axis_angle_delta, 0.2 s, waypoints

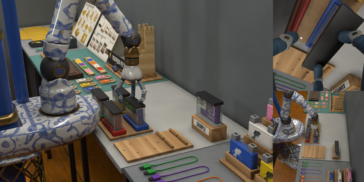R 359 -17 131, -6 -2 -100, 100 0 -6, 73, tips 0 -45 147, 39 22 146, -39 22 143. Base. Camera -230 -1540 780, 35 87 -35, 92 -39 -4

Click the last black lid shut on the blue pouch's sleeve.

position: -0.3 0.1 0.8; rotation: 0.53 0.85 -0.02 2.4; gripper: 7.4; thumb: 0.0 -0.1 0.0; index: 0.0 0.1 0.1; middle: -0.1 0.1 0.6
base: 0.0 0.0 0.0
